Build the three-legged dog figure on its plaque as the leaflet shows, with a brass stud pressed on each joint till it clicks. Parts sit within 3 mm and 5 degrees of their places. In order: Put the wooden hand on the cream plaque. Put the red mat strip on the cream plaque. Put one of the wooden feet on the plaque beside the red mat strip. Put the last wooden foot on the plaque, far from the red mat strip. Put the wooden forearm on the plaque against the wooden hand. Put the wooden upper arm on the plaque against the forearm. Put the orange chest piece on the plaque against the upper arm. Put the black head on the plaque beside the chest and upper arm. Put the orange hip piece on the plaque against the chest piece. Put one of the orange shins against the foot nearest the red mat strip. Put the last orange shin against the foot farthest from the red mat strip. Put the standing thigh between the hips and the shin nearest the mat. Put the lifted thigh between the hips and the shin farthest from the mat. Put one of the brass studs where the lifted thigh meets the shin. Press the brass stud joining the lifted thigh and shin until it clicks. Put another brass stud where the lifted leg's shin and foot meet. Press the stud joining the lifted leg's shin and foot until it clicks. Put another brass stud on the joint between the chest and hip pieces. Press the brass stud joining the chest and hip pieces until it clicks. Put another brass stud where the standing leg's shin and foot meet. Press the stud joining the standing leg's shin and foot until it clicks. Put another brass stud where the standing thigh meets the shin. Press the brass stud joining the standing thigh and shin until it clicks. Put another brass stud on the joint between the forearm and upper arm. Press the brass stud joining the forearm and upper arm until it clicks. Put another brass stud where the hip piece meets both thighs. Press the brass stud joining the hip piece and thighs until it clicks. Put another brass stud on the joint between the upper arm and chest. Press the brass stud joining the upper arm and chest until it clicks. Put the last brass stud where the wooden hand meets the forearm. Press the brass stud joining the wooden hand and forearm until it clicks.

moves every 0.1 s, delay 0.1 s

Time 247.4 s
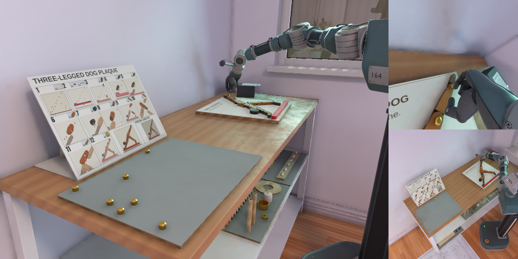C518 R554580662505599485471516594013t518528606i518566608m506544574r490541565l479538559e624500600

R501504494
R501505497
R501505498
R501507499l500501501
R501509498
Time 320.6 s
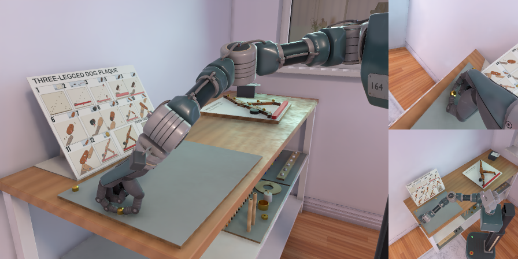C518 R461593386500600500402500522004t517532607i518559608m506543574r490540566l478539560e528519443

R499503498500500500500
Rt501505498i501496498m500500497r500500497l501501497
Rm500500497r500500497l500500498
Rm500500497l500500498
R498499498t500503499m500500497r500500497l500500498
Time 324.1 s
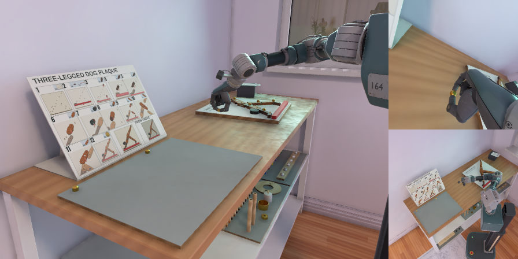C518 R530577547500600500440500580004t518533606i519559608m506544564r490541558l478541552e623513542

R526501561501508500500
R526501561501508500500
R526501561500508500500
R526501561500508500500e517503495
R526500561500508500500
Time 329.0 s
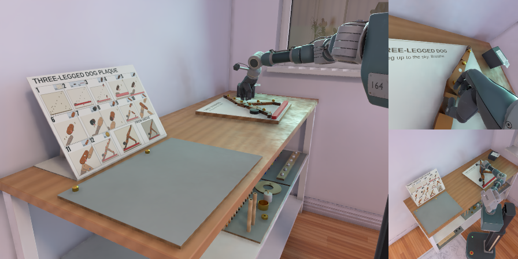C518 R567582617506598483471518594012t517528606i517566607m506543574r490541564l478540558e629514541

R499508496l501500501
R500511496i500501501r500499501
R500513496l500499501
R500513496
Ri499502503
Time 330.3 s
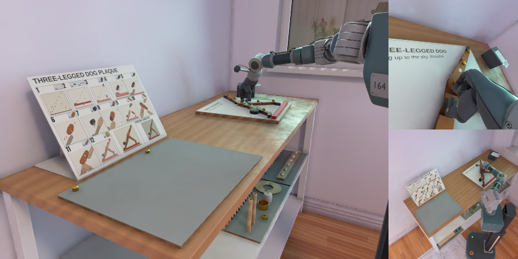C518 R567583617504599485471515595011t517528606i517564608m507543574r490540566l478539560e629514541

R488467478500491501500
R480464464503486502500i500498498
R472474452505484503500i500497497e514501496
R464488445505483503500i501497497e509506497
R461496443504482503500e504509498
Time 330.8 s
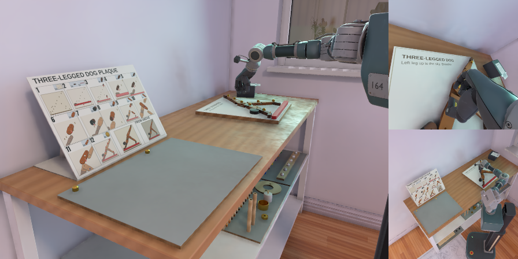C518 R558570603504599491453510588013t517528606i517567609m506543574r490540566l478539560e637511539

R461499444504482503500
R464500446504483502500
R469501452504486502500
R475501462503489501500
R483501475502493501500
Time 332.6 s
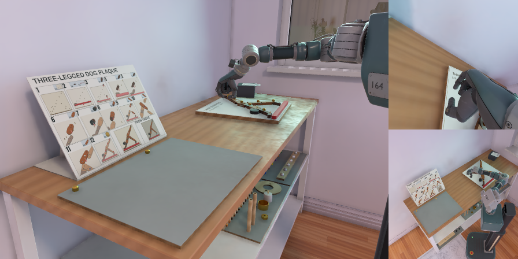C518 R537570574501600500427500568012t517528607i518566608m506543574r490540566l478539560e635511540

B516515500
B528527500
B537536501
B543542501
B545545503
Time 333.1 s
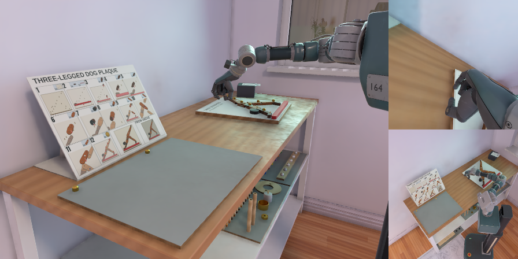C518 R530568560500600501427500568012t517528607i518566608m506543574r490540566l478539560e624511524

B544540498
B536530497
B523521499
B509510501
hold
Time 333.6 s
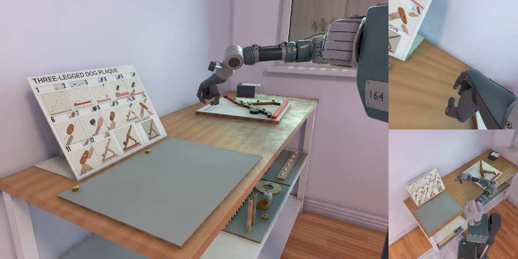C518 R515569538501600501427500568012t517528607i518566608m506543574r490540566l478539560e614511505

hold
hold
hold
hold
hold
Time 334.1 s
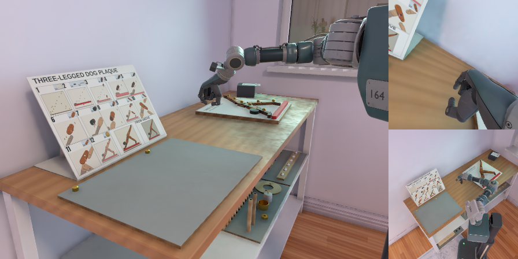C518 R516570540500600500427500568012t517528607i518566608m506543574r490540566l478539560e614511506

hold
hold
hold
hold
R492501488500497500500
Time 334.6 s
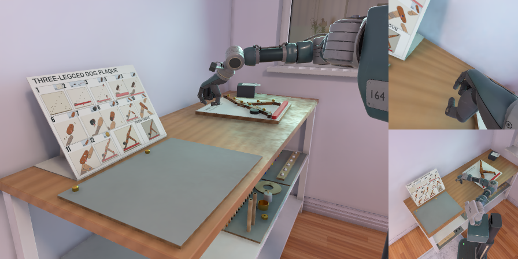C518 R516570539501600500427500568012t517528607i518566608m506543574r490540566l478539560e614511506

R484501476500493500500
R475502462500488500500
R468504452500485500500
R463504445500482500500e477500505
R461505442500481499500e473500505
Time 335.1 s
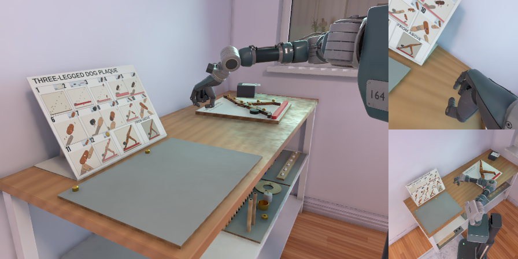C518 R506570524500600500416500554012t517528607i518566608m506543574r490540566l478539560e605510508

R460505440500480499500e469502504
R460504440500480500500
R460504440500480500500
R461505440500480500500
R460505440499480500500
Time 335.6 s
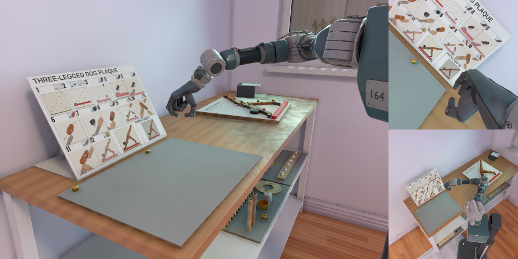C518 R486572495501600501402501522012t517528606i518566608m506543574r490540566l478539560e583509509

R461504440499481500500
R461504440500481500500
R461504440500480500500
R460504440499480500500
R461504441499480501500
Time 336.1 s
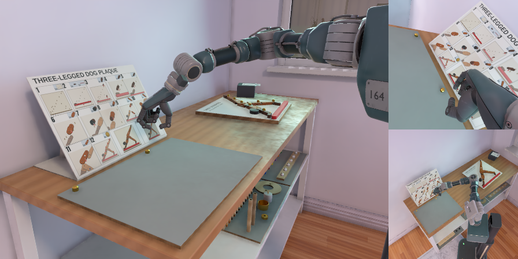C518 R466574465501600500401501487012t517528606i518566608m506543574r490540566l478539560e555506502

R461505441500480501500
R461504440500480500500
R461504440499481500500
R461504441499481501500
R462506441500480501500e462500462
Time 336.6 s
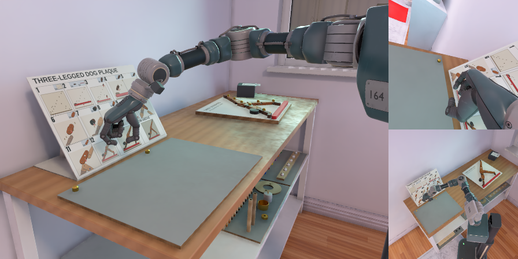C518 R446576436501600499411501454012t517528607i518566608m506543574r490540566l478539560e530507485

R462508442500480501500e464502457
R465512447500482500500
R472518456499485500500
R482521472499489500500
R490521486500494501500
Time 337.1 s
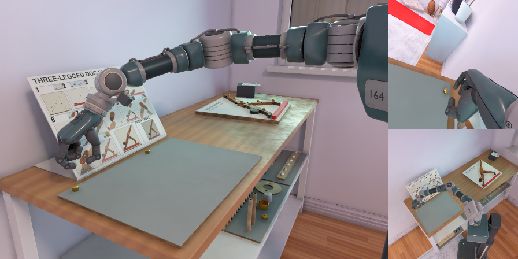C518 R429581410501600499429500429012t517528606i518566608m506543574r490540566l478539560e513514460

R496514495
R498507498500499501500
hold
hold
R498511502
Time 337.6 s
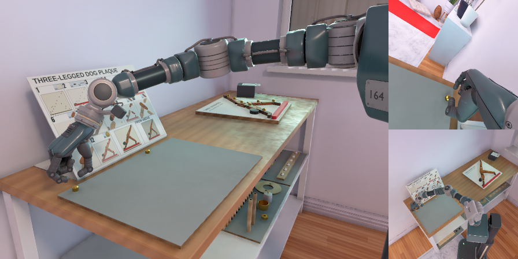C518 R428585408500600499432499427012t517528606i518566608m506543574r490540566l478539560e512516457

R498520504
R498525503
R498521501
R499514499
hold
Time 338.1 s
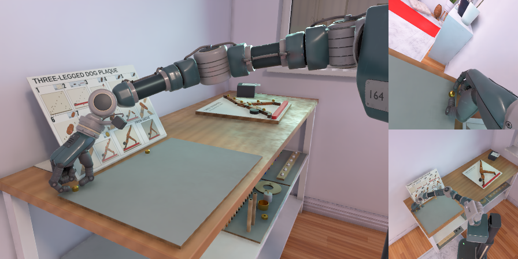C518 R427594410500600499432499427012t517528606i518566608m506543574r490540566l478539560e512522455

hold
R500503498
R500502498
Ri499500500
hold
Rt501500500
R499502499t501500500
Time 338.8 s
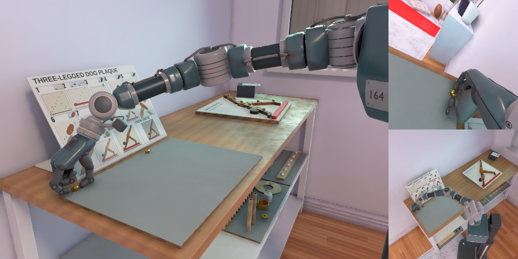C518 R427594410500600499432499427012t517528606i517566608m506543574r490540566l478539560e512522455

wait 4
R499503499
hold
hold
Rt500505500i500495500
hold
hold
Ri501495500
hold
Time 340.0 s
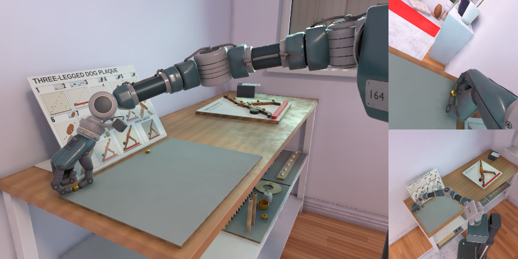C518 R427594410500600499432499427006t518532606i518561608m507543574r490540566l478539560e512522455

Ri500500501
Rt500500499i500499499l501500499
Rt500502498i500497498m500500497r500500497l501500497
hold
Rt501503499i501496499m500500497r500500497l501500497
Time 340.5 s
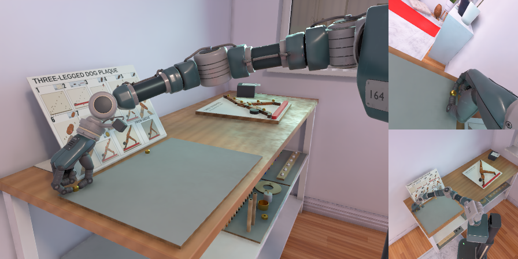C518 R427594410500600499432499427004t518533605i518560607m507543572r490540564l479539558e512522455

R500501500m500500497r500500497l501501497
R500497500m500500497
R500490500t500503499m500500497r500500497l500501498
R500480499500502500500i500496499m500500497r500501497l500501498e504483518
R505472507500507500500
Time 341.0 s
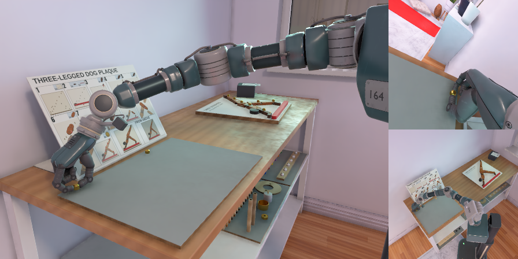C518 R427591410500600499432499427003t518533606i519559608m507544568r490540560l479540554e512519457

R515468520501512499500m500501498l500501499
R527473534501516499500
R536482544500519500500i501496498m500501499r500501499
R540492549500521500500
R542498550500521499500
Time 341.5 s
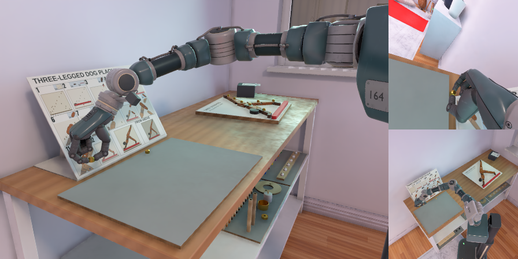C518 R439578426499600499416499446004t518533606i518559608m507545565r490542558l478541553e526506481

R542502549500521499500e554496548
R542503550500521499500e557499544
R542503550500521499500
R541502551500520499500
R541502551501520499500
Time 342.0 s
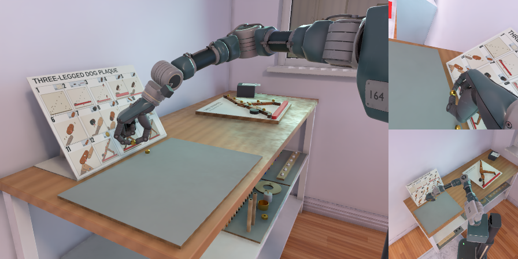C518 R461577452499600499402499480004t518533606i519559608m507545565r490542558l478541552e551505500

R541502551501521499500
R542502550501521499500
R542503550500521498500
R542503550500520498500e566509510
R541502551500520499500e566509506
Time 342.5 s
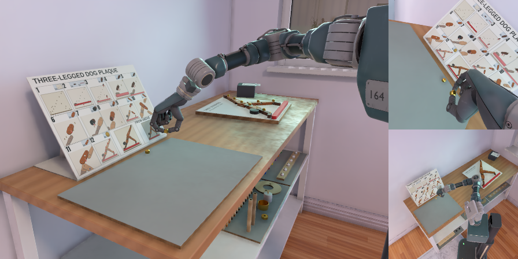C518 R483577478500600499401500517004t518533606i519559608m507545565r490542558l478541552e579509509

R541502550501520500500e562509501
R542502550501521499500e559508497
R541502550500521499500
R541502550500520499500
R541502551500520499500
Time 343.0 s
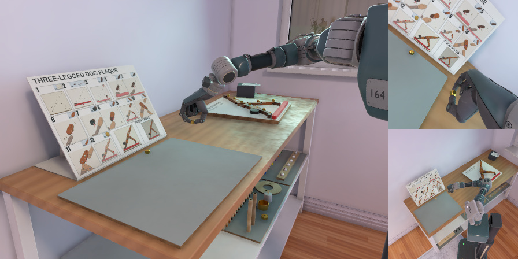C518 R504578505500600499414500551004t518533606i519559608m507545565r490542558l478541552e605512508

R542501550501520499500e543502489
R542502550501521499500e540503488
R541501550500521500500e534503488
R541501550500521500500e530502488
R541502550500520500500
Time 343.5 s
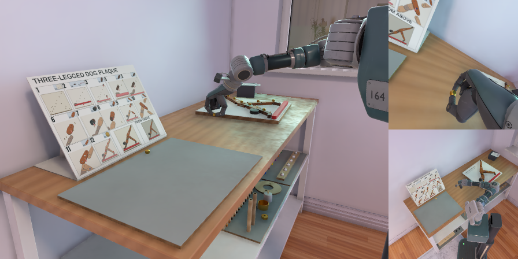C518 R526578532500600499437500578004t518533606i519559608m507545565r490542558l478541552e623513503

R541501550501520499500
R541501550501521499500
R541501550500521499500e509504495
R541501550500520500500
R541501550500520500500
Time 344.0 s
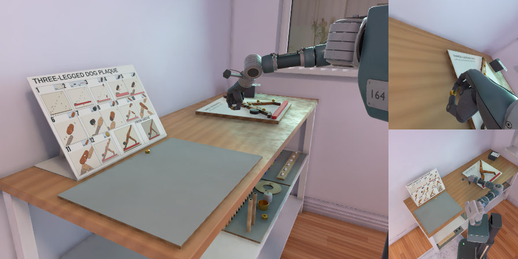C518 R547578558500600499469501595004t518533606i519559608m507545565r490542558l478541552e629513500

R542501549501521500500
R541501549501521500500
R541501549500521500500
R538502546500519499500
R534504540500517499500e475511510
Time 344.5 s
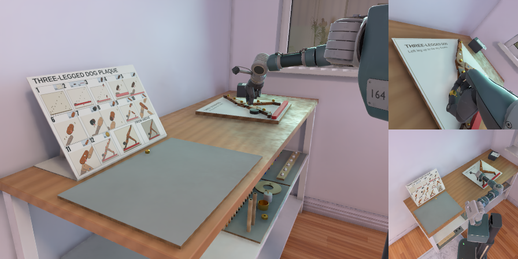C518 R569578585499600499505501600004t518533606i519559608m507545565r490542558l478541552e626513501

R525507529501513500500
R515511517501509500500
R507510507
R501506500
R499502497
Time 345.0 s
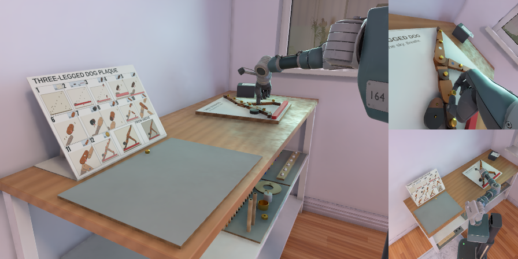C518 R579582598500600500522500598004t518533606i519559608m507545565r490542558l478541552e621515503

hold
hold
R499505496
R499509495
R499511496
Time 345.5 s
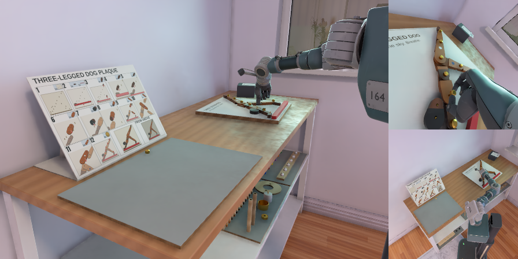C518 R579583597500600500522500598004t518533606i519559608m507545565r490542558l478541552e621516503

R499509497
hold
R499502496t500502499i501495497
hold
hold
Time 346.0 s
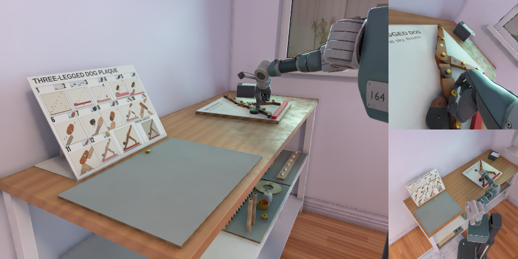C518 R579586597500600500522500598004t518533606i519559607m507545565r490542558l478541552e621517503

hold
Rt500501500i500498499
Rt500501500i500500501
Rt500499500i500501500
Rt500498500i500502500
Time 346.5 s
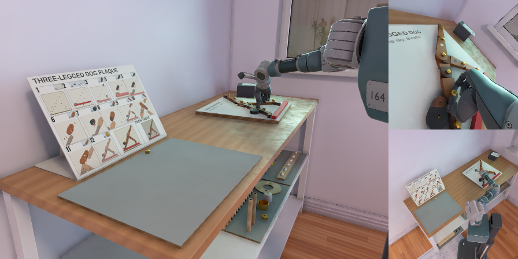C518 R579586597500600500522500598005t518533606i519560608m507545565r490542558l478541552e621517503

Rt500497500i500502499
Rt500497500i500503500
Rt500496500i500504500
Ri499504500
Rt500499500i499503500
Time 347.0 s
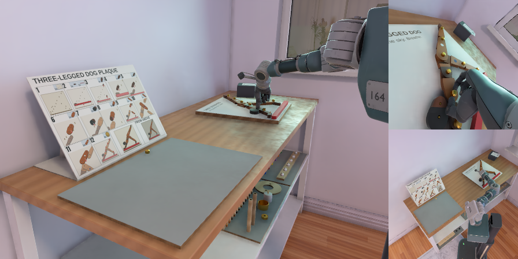C518 R579586597500600500522500598012t518528606i518564607m507545565r490542558l478541552e621517503

Ri500501500
R499499496i500499500
R499497496
R499494496499501500500i500500501m500499503r500500502l500500502
R499490496m500499505r500500504l500499504
R498488491496500501500i500501500m500499507r500499503
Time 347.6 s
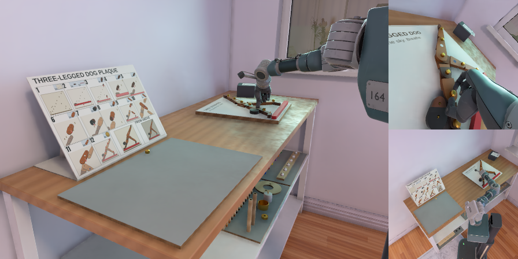C518 R579585597500600500522500597012t518528606i518565608m507544567r490542559l478541554e621516503

R496488482491500501500m500500506r500500502
R494492477488500502500r500500502l500500502
R492497477488499502500r500500502
R495501483491499502500r500500502l500500502
R497504490m500500501r500500502
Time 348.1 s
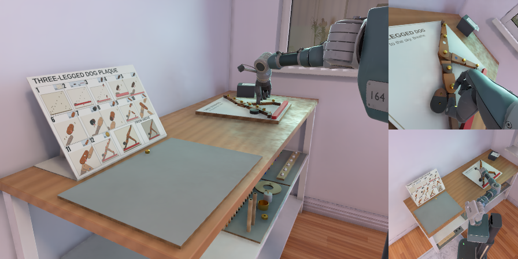C518 R577580589497599484522516596012t518528606i518565607m507544573r490541563l478540558e622514503

R499506496t499500500
R499507497l501499501
R499507497r500499501
R499508497
R499511497i499501501r500499501
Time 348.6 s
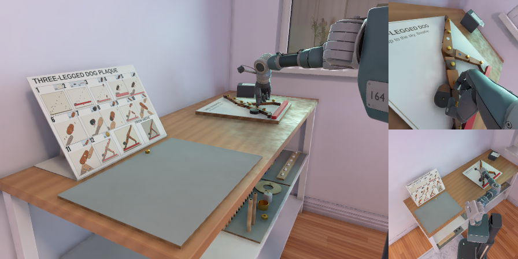C518 R577582588496598483521517596012t517528606i518565607m507544574r490541565l479539559e622516503

R499512497
R500512496
R500512496i499502503
hold
hold
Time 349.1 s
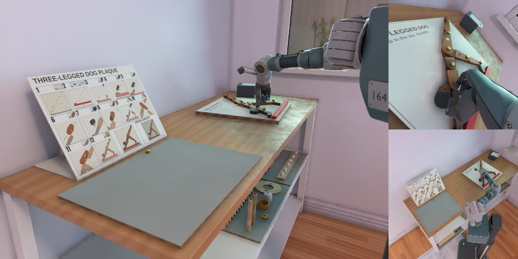C518 R577583588496599485521515597011t517528606i518564606m507544574r490540566l479539559e621516503

Ri499503504
Ri499504504
hold
R498506494i499505504
R497495493
R488488484497499500500
R473485470499498500500
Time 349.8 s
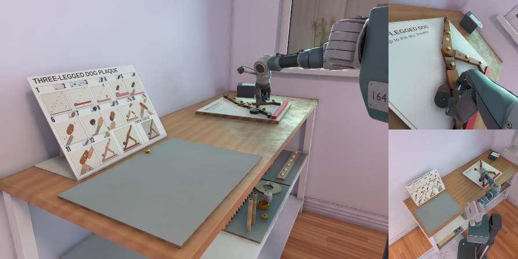C518 R576582588497599484522516596013t517528606i517568610m507544574r490540566l479539559e622515503

R461487455501498500500i500498498
R454492448501497500500
R452497447501497499500
R451500449501497499500i500499499e486505505
R451502450502497500500
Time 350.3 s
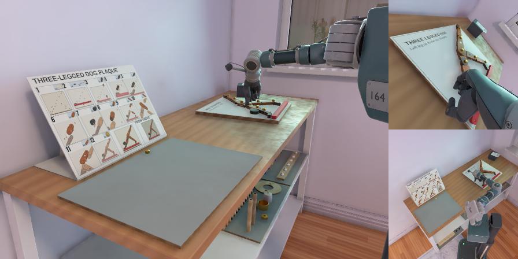C518 R556577565498599486517514597013t517528606i517566609m507544574r490540566l479539559e622512503

R451501449502497500500
R451501448501497500500
R451500448501496500500e472504508
R451501448501496500500
R451500448502497500500
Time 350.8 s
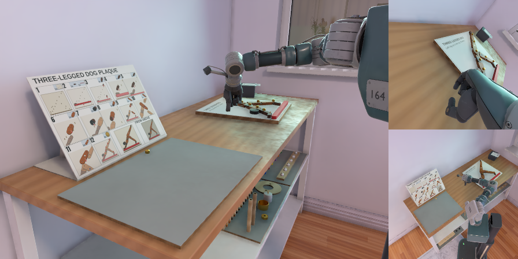C518 R532578540498599490512510599012t517528606i517566608m507544574r490540566l479539559e607513507

R452501448502497499500
R452501448502497499500
R451501448501497500500e452497501
R451501448501497500500e452497498
R451500448501497500500
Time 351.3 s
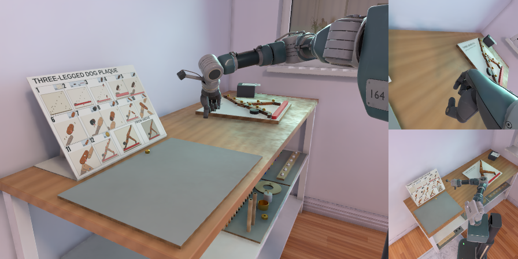C518 R507578515499600493507507600012t517528606i517566608m507544574r490540566l479539559e580510509

R452500448502497499500
R452501447502497499500
R452501448502496500500
R451502448502496500500
R452503448502497500500
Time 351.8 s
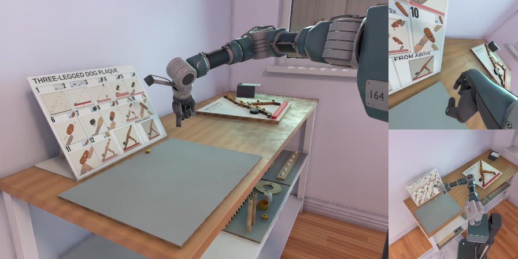C518 R483578490500600497501503600012t517528606i517566608m507544574r490540566l479539559e547505498

R455508451501497500500e457496470
R461515458501497500500e465498472
R471520470501498500500
R484523482
R493518493500499500500
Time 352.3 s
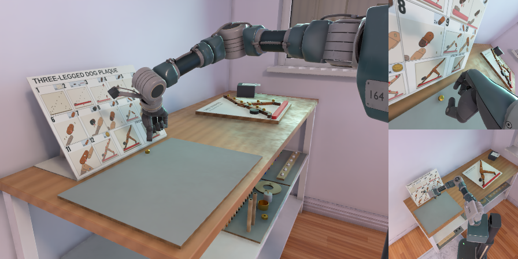C518 R464584470501600500497500600012t517528606i517566608m507544574r490540566l479539559e527505482

R498510498
hold
hold
hold
hold
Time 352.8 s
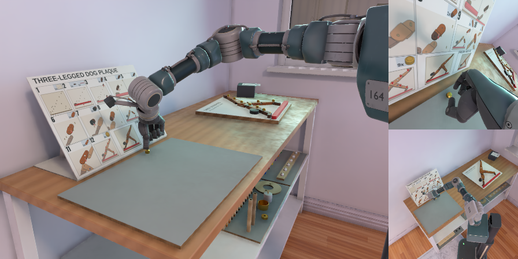C518 R463587469501600500496500600012t517528606i517566608m507544574r490540566l479539559e526506481

hold
hold
R499500499
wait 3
R499508499
R499515499501501500500
R499518499
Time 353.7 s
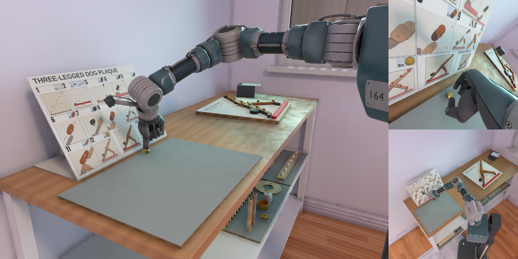C518 R463589469501600500496500600012t517528606i517566608m507544574r490540566l479539559e526507480

R499515499
R500509499
R500504499
hold
hold
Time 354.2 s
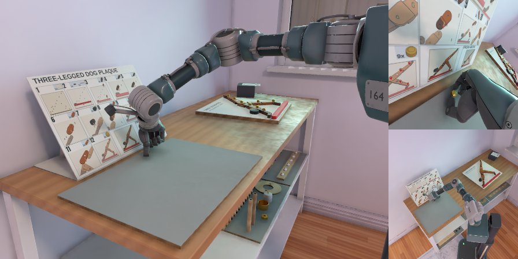C518 R463593469501600500497500600012t517528606i517566608m507544574r490540566l479539559e525509480

Rt501504501i501495500
hold
Rt500504500i500495500
Ri500495500
Rt500502500i501495500
Rt500498499i500499499
